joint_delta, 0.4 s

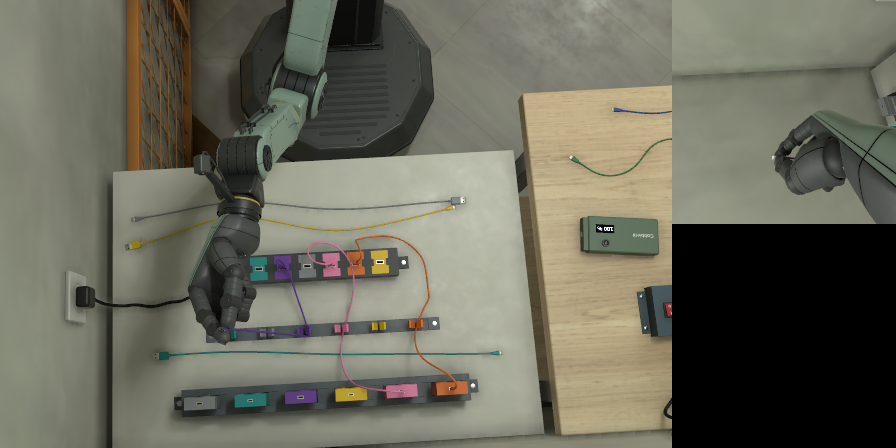R joints 21 35 110 21 -47 119, 788 -177 1268, 76 39 52, 63 -66 -42, 0, tips 30 67 139, 31 83 153, 8 54 75, -13 45 70. Torso joints 523. Base. Camera 866 -53 2269, -20 1 -98, 5 100 0

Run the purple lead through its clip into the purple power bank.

R506505493503493508501t501506497i499493499m500499501r500500500 B500500500
